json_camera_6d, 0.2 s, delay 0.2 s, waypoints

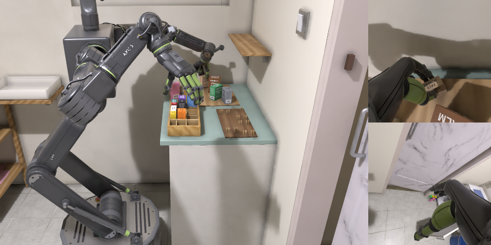R -5 -82 972, -1 90 44, 87 22 -44, 96, tips 15 -12 123, 21 106 124, 4 106 125, -13 107 122, -28 104 102. L 123 -281 1938, 17 82 55, 54 38 -75, 21, tips 16 -29 125, 22 -65 127, 4 -65 126, -10 -40 67, -22 -39 60. Base. Camera 708, 0 -89 -45
{"right": {"position": [-0.005, -0.082, 0.972], "rotation": [0.490, -0.385, 0.782, 0.872, 0.223, -0.436], "gripper": 0.096, "thumb": [0.015, -0.012, 0.123], "index": [0.021, 0.106, 0.124], "middle": [0.004, 0.106, 0.125], "ring": [-0.013, 0.107, 0.122], "little": [-0.028, 0.104, 0.102]}, "left": {"position": [0.123, -0.281, 1.938], "rotation": [0.824, -0.425, 0.375, 0.539, 0.384, -0.749], "gripper": 0.021, "thumb": [0.016, -0.029, 0.125], "index": [0.022, -0.065, 0.127], "middle": [0.004, -0.065, 0.126], "ring": [-0.010, -0.040, 0.067], "little": [-0.022, -0.039, 0.060]}, "base": [0.000, 0.000, 0.000]}

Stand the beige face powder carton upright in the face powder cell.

{"right": {"position": [-0.005, -0.082, 0.971], "rotation": [0.480, -0.388, 0.787, 0.877, 0.215, -0.429], "gripper": 0.096, "thumb": [0.015, -0.012, 0.123], "index": [0.021, 0.106, 0.124], "middle": [0.004, 0.106, 0.125], "ring": [-0.013, 0.107, 0.122], "little": [-0.028, 0.104, 0.102]}, "left": {"position": [0.093, -0.330, 1.879], "rotation": [0.931, -0.323, 0.173, 0.307, 0.431, -0.849], "gripper": 0.006, "thumb": [0.017, -0.046, 0.120], "index": [0.021, -0.056, 0.124], "middle": [0.004, -0.059, 0.124], "ring": [-0.010, -0.040, 0.066], "little": [-0.021, -0.039, 0.060]}, "base": [0.000, 0.000, 0.000]}
